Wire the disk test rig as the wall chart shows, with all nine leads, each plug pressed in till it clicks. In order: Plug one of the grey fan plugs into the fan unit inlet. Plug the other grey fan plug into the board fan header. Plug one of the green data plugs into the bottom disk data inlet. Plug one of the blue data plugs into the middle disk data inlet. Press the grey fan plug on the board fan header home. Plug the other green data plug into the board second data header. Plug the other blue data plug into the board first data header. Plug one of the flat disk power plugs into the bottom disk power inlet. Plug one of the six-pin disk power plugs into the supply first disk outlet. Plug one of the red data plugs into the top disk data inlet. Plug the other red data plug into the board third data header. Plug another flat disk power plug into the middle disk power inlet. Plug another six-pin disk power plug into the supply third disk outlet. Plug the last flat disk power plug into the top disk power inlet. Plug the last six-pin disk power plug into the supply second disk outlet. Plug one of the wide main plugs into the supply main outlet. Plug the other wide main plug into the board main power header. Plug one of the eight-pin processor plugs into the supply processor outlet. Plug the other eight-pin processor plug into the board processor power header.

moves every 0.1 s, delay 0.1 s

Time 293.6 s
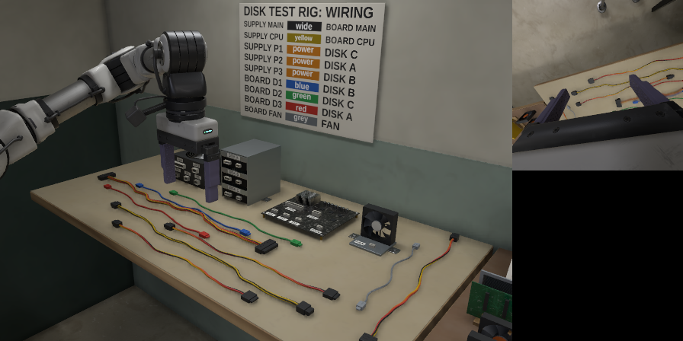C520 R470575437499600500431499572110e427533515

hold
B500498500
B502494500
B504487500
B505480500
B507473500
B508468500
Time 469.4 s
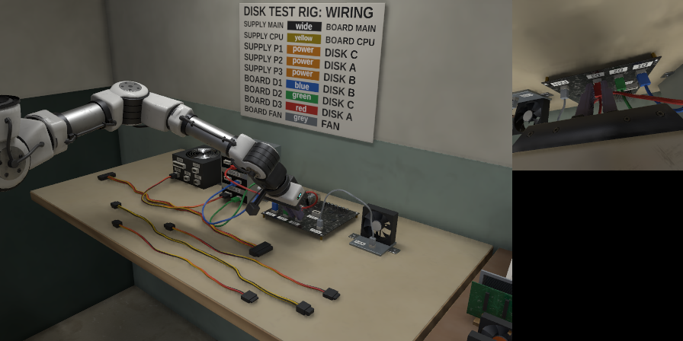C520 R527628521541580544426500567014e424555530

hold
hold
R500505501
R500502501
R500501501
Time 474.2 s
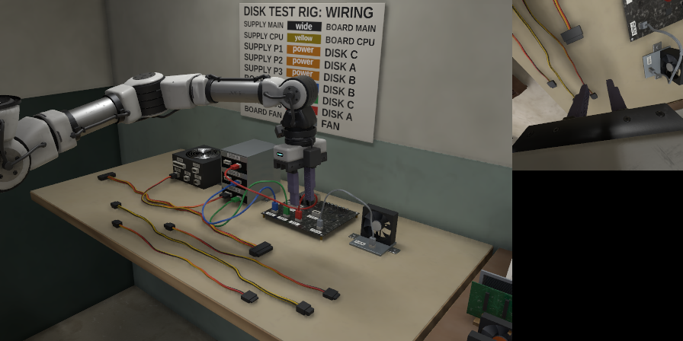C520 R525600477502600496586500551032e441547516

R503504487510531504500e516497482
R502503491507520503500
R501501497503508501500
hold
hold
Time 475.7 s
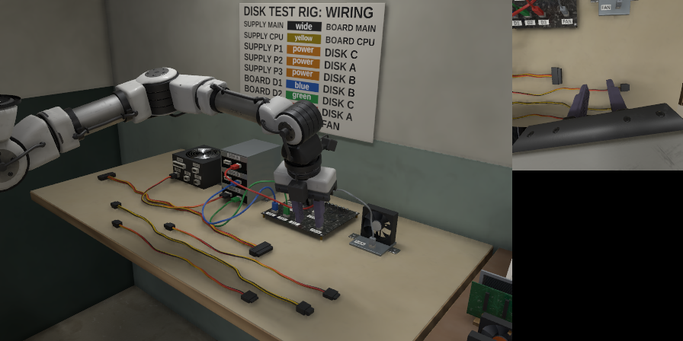C520 R527605463519595525580500440032e447543507

R502506487508533492500
R502507487507534491500
R502507487506534491500
R502508488504534491500
R502509487503534490500e482508520
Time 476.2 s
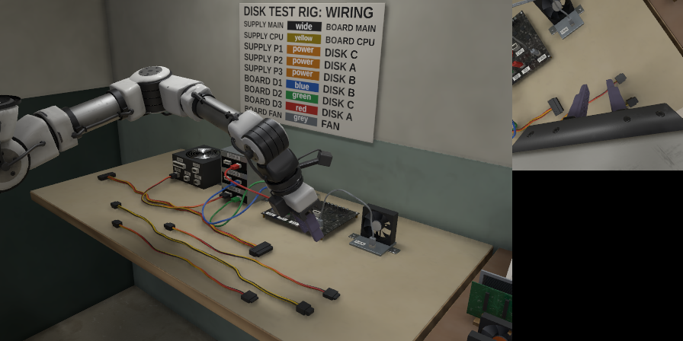C520 R528609456546587516533500406032e442545514

R503511489502533489500e480509521
R502513489501533489500
R502515490499534489500
R502518491498533489500
R501521493498530491500
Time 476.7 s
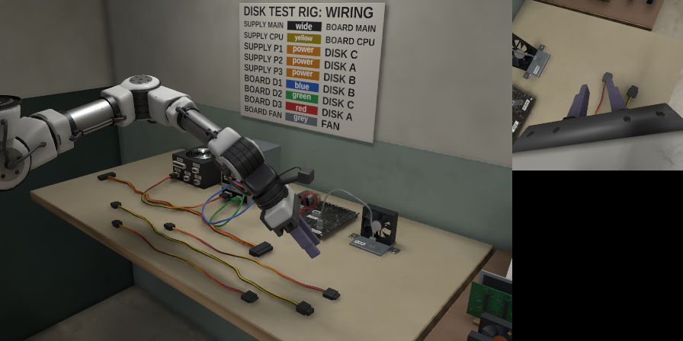C520 R529615451562577484476500403032e431553525

R501522495497525492500
R501521498498517495500
R500519499498510497500
R500511499499505499500
R500505500
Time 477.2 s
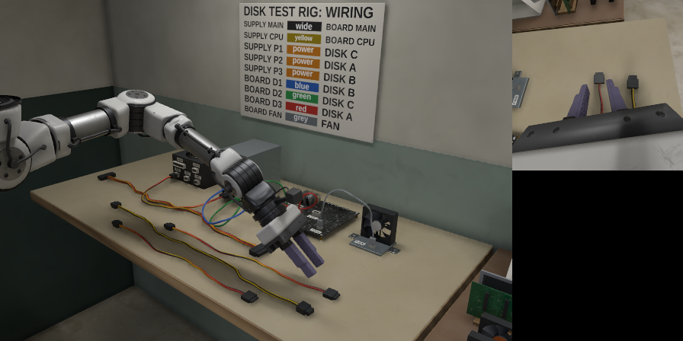C520 R529625449561571464450500413032e427561528

hold
hold
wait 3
R506504497500500500503
R512509493
R516514490
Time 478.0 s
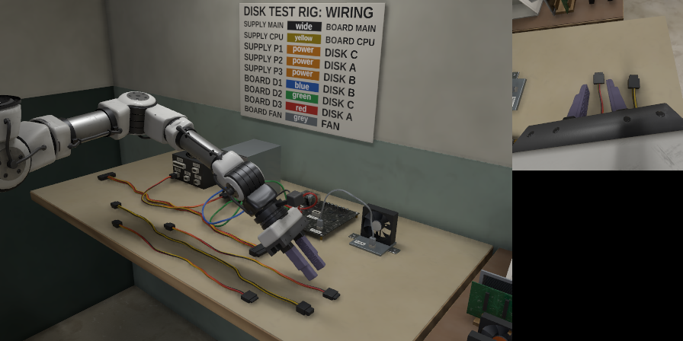C520 R531626448561571464450500414032e430562527

R517516490501501500500
R514516492
R509515495
R504512498
R502508499
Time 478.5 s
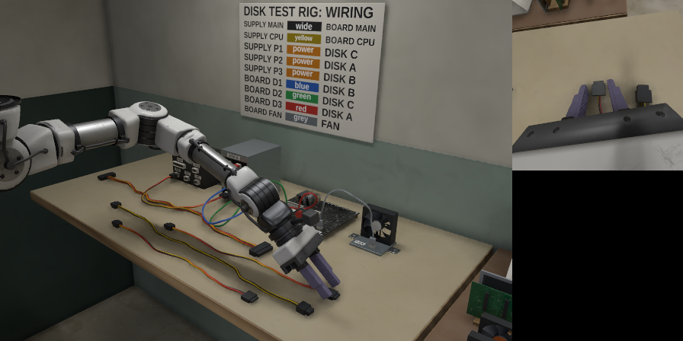C520 R537634444561571464449500414035e436567523

hold
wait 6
R500502500500500500464
hold
hold
hold
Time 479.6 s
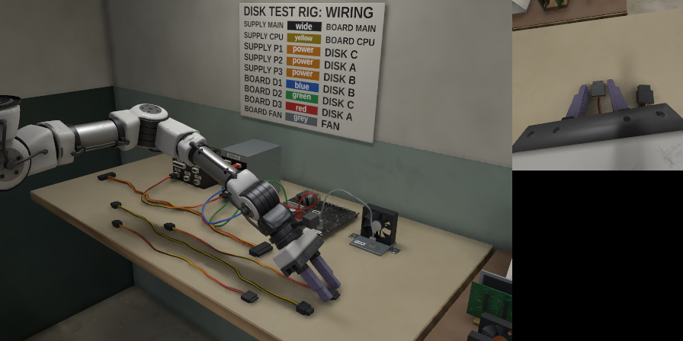C520 R537634444561570463449500414026e435567523

hold
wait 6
R498490502
R494477504501498501500
R482468511502495504500e487468509
R469469519503492508500
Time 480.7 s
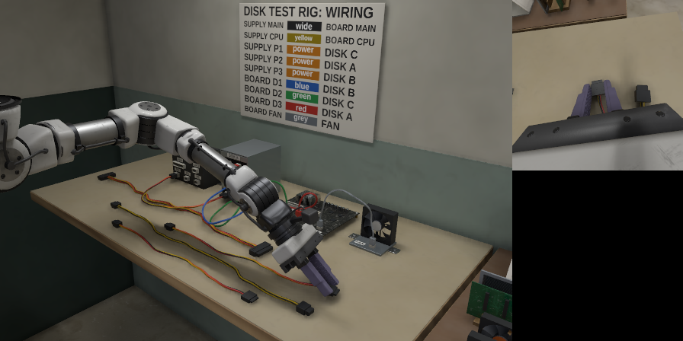C520 R536629445561571465450500413023e433561525

R458471529505489510500
R451473533505488512500
R447476537505486514500e463457512
R446478538504486514500e461458509
R446480540504486514500e457470511
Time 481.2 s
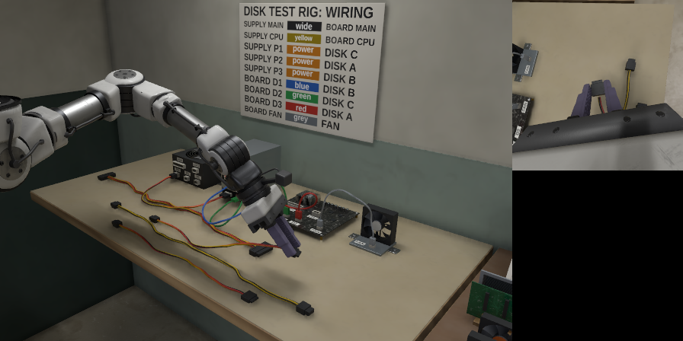C520 R513615461552584483469500405023e416541531

R446482542503485514500e454487514
R446484544502485513500e452493513
R447485545501485512500e449502514
R449487547501485512500e449502511
R450490549500485511500e448499506
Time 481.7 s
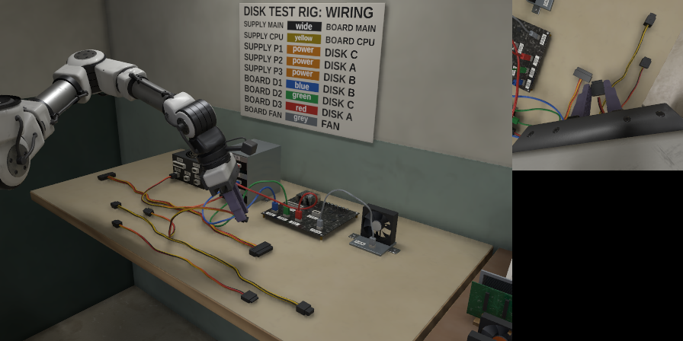C520 R487606482536593497493500400023e392538538

R452493552500485510500e447493501
R453495553499484508500e444496499
R456498555499484507500e446497496
R458500556499485506500e448500494
R459502558499485505500e452502492
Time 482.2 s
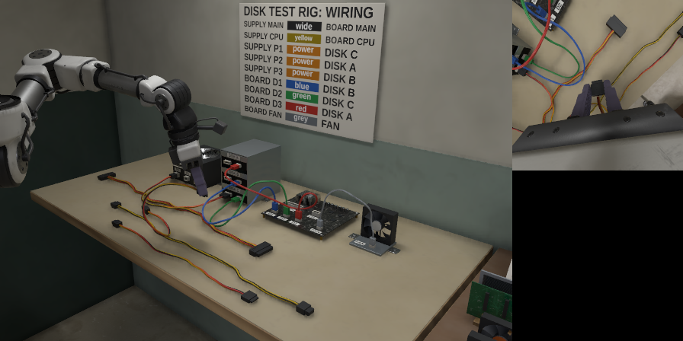C520 R465603508522597504520500402023e365536537

R461503558499485503500e454503490
R463505559500485501500e458505489
R466506559501484500500e462506489
R468505560502483498500e466508489
R472505559504483495500e469509489
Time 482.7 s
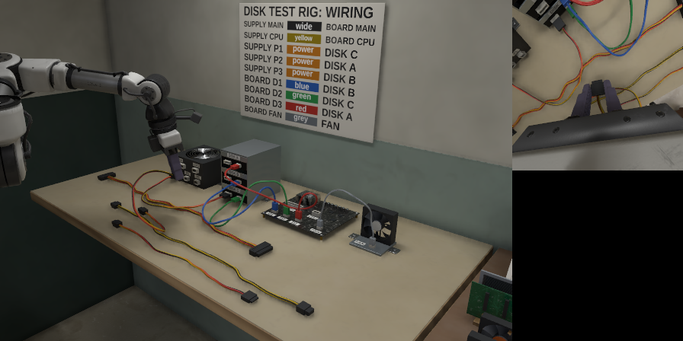C520 R447605538518598508545499411023e344540532

R483500549508482489500e470508488
R498494534513483483500e474506488
R517487506518486480500
R533484483520490479500
R545487470519493480500
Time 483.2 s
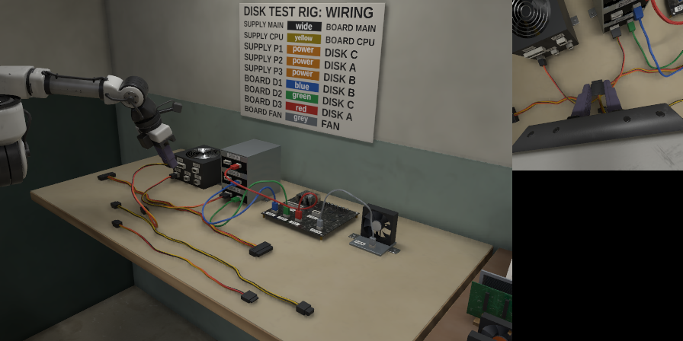C520 R445603554535588533568501427023e335542528

R548497473517495482500
R544517494511496488500
R538535517505497494500
R531541530
R525535529500499500500
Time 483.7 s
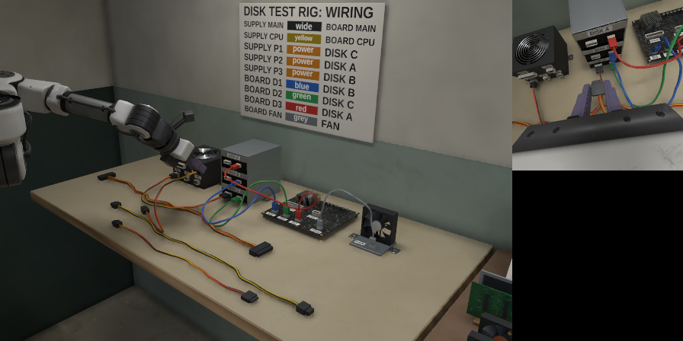C520 R466610550548570552574500432023e351554538

R519523523
R514513517
R507506510
hold
hold
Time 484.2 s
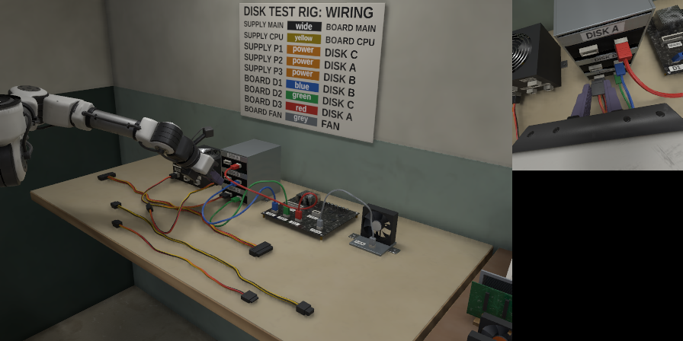C520 R474618559548570553574500433023e357559540

hold
hold
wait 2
R505500504
R509500507
R510500508
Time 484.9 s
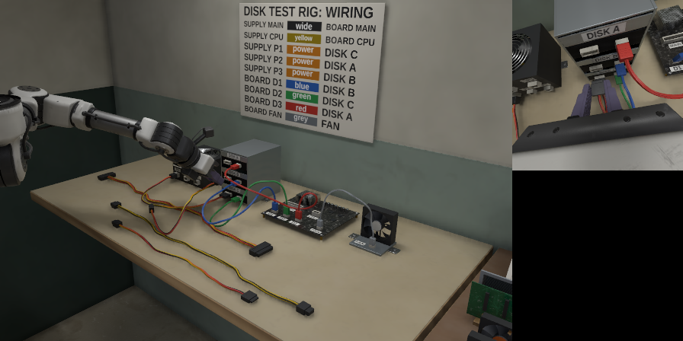C520 R475618560548570553574500433023e359559540

R507499507
R506499506
R505500506
R505501506
R505500507
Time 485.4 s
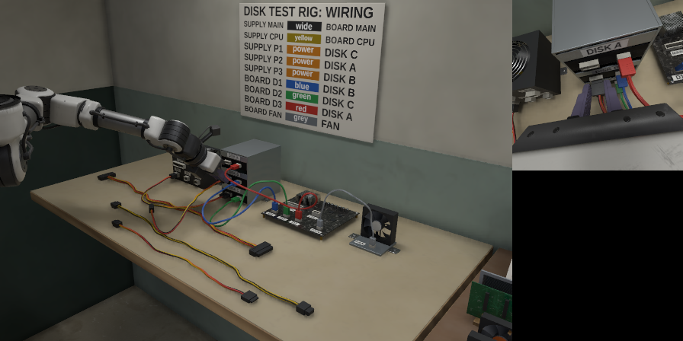C520 R478618562548571552574500433023e361559541

R506501508500500500500
R508501510
hold
hold
R502501503
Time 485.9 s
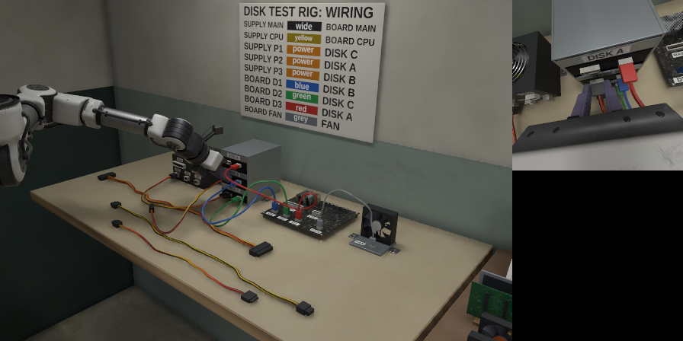C520 R479618564547572551574500433023e363558541

R500500501
R500500500
hold
hold
R500500501500501500510
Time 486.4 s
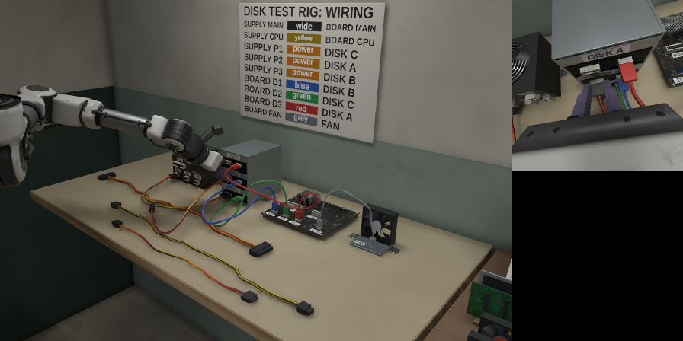C520 R479618564547571552574500433023e362559541

R500500501500501500509
hold
hold
hold
hold
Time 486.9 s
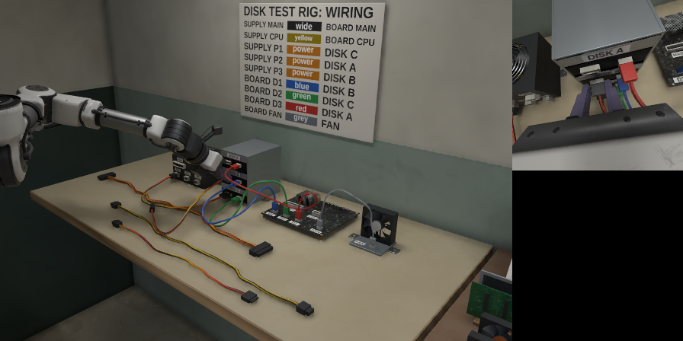C520 R479618564548571552574500432032e362558541

hold
hold
hold
hold
hold
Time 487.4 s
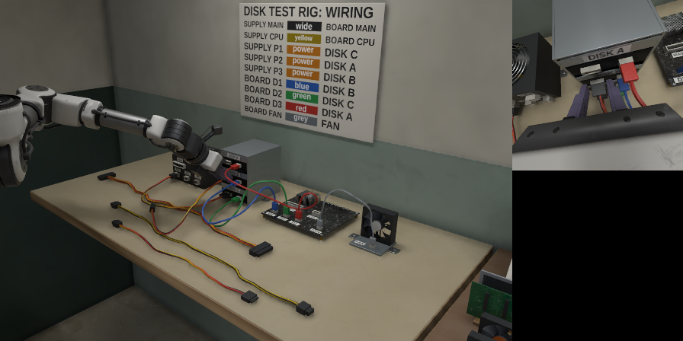C520 R479618564548571552574500432032e362559541

hold
hold
hold
hold
hold
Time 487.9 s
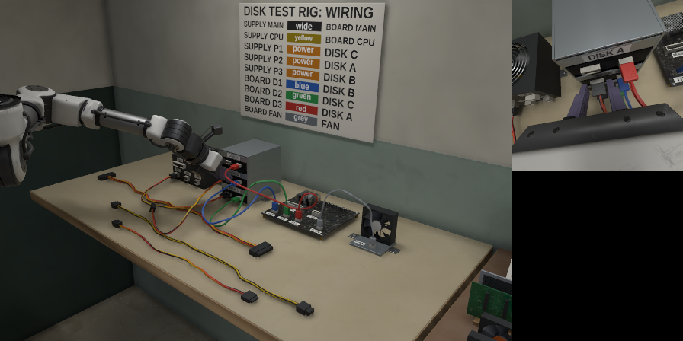C520 R479618564548571552574500432032e362559541

hold
hold
hold
hold
hold
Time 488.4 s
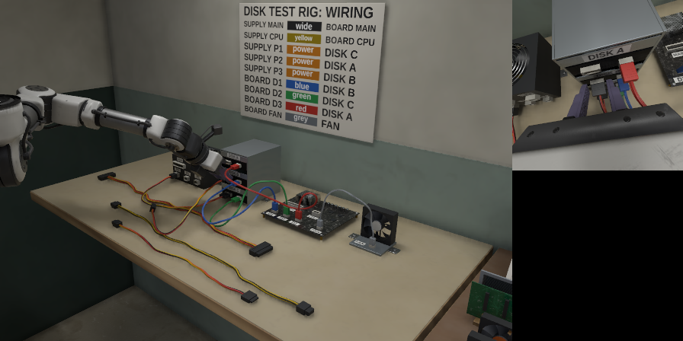C520 R479618564548571552574500432032e362559541

hold
hold
hold
hold
hold
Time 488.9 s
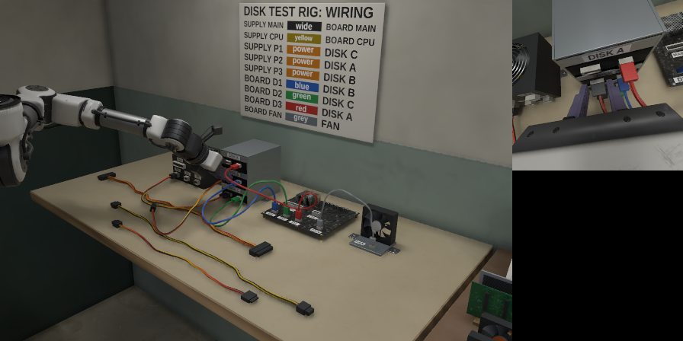C520 R479618564548571552574500432032e362559541

hold
hold
hold
hold
hold
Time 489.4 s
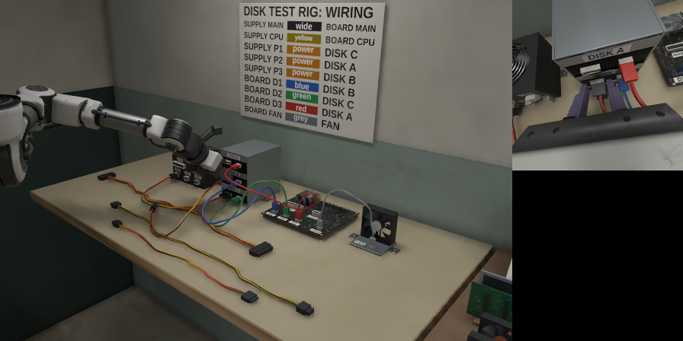C520 R479618564548571552574500432032e362559541

hold
hold
hold
hold
hold
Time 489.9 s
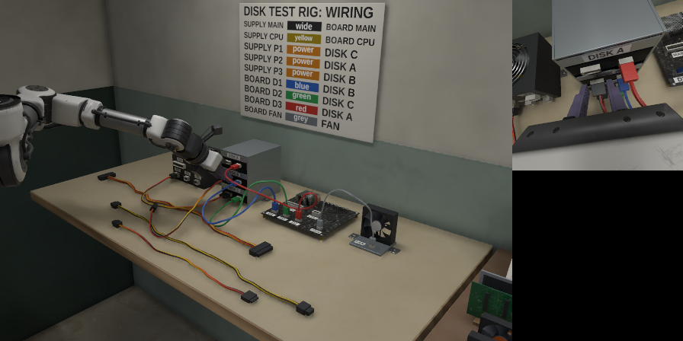C520 R479618564548571552574500432032e362559541

hold
hold
hold
R495491494
R489481487
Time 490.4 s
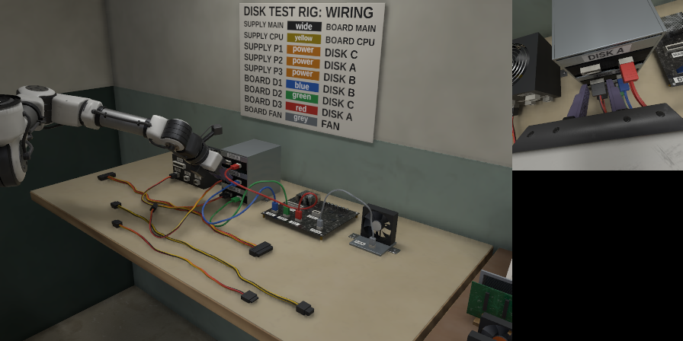C520 R479618564548571552574500432032e361558541

R483469480500499500500
R478463476499498500500
R472460472497494502500
R466462469494490505500
R458475468490484508500e490466488
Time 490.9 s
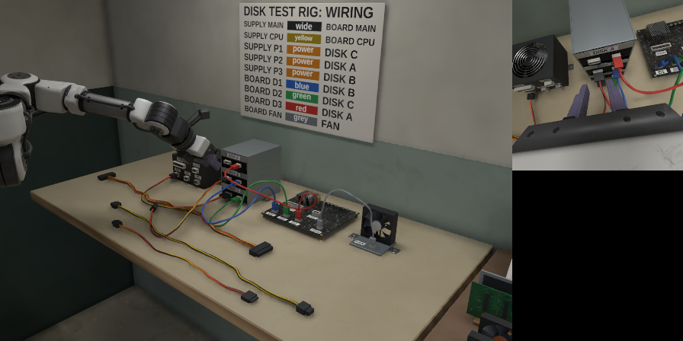C520 R468602553544573553577499436032e353545537

R451491470486479509500e490474489
R448504472484476509500e489484491
R447510473483475508500e485492492
R448516473482475506500e480501492
R451521475482476505500e477507493
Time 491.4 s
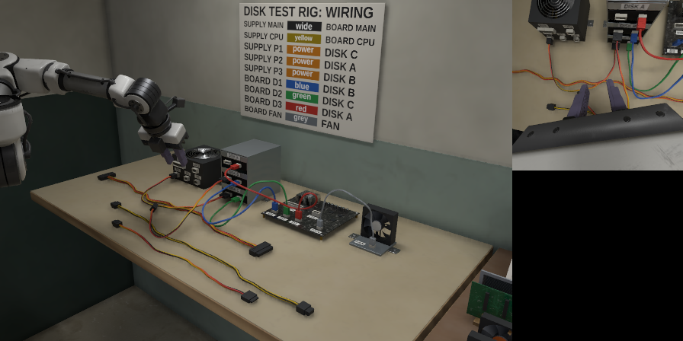C520 R443599538515589544595499468032e345538532

R461528481484479503500e481512495
R473533486487484502500
R486532493492490501500
R494525497496495501500
R499513499
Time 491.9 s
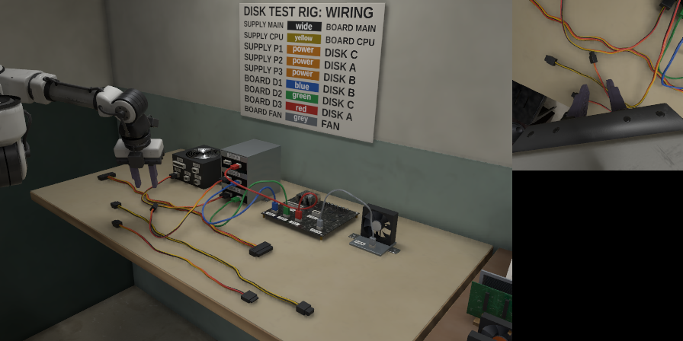C520 R429613531502596526600499495032e339545531

R500505499
hold
hold
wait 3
R500507504500500500485
R500516508
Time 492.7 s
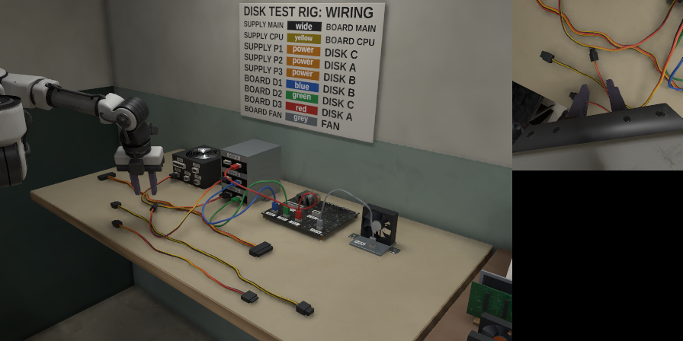C520 R429616531501597526600500496032e339546532

R500524511
R500526512
R500528512
R500527512500501500500
R500524510
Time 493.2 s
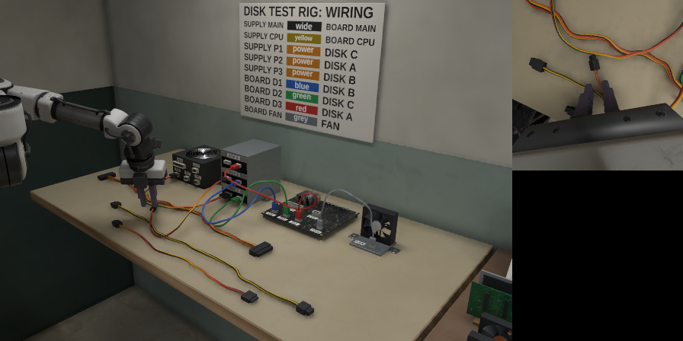C520 R429629537501597526600500496017e340554533

R500519507e503507502
R500513504
R500508503
hold
hold
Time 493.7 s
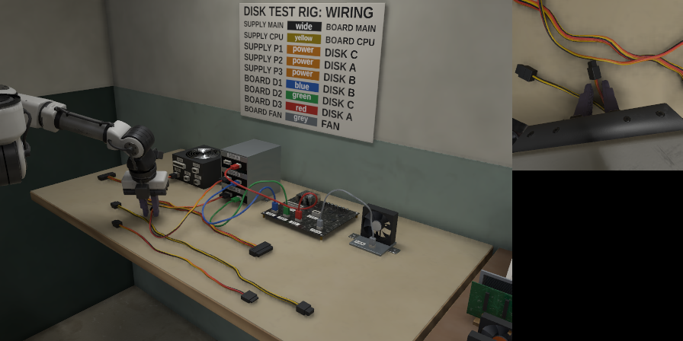C520 R429635539501597526600500495017e341556534

R500502501500500500482
hold
hold
hold
hold
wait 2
